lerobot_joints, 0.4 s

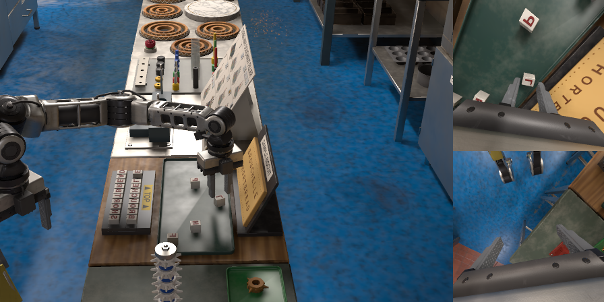R joints 112 14 -87 89 -68 98 -103, 404 -2 230, 0 0 -100, 0 100 0, 110. L joints 58 70 -46 63 74 -97 -38, 431 578 50, 0 0 -100, 43 90 0, 35. Torso joints 325. Base. Camera 1329 -547 1020, -53 68 -51, 78 62 2
{"right_j1.pos": 112.4, "right_j2.pos": 14.0, "right_j3.pos": -87.5, "right_j4.pos": 88.9, "right_j5.pos": -68.3, "right_j6.pos": 98.1, "right_j7.pos": -103.1, "right_grip.pos": 100, "left_j1.pos": 58.2, "left_j2.pos": 70.0, "left_j3.pos": -46.4, "left_j4.pos": 62.7, "left_j5.pos": 74.3, "left_j6.pos": -97.0, "left_j7.pos": -37.5, "left_grip.pos": 32, "t1.pos": 324.5, "forward.pos": 0.0, "left.pos": 0.0, "turn_left.pos": 0.0}

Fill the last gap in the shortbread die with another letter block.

{"right_j1.pos": 112.4, "right_j2.pos": 14.0, "right_j3.pos": -87.5, "right_j4.pos": 88.8, "right_j5.pos": -68.3, "right_j6.pos": 98.1, "right_j7.pos": -103.1, "right_grip.pos": 100, "left_j1.pos": 57.1, "left_j2.pos": 70.1, "left_j3.pos": -46.5, "left_j4.pos": 62.9, "left_j5.pos": 74.6, "left_j6.pos": -95.7, "left_j7.pos": -37.4, "left_grip.pos": 32, "t1.pos": 324.5, "forward.pos": -0.3, "left.pos": 0.0, "turn_left.pos": 0.0}
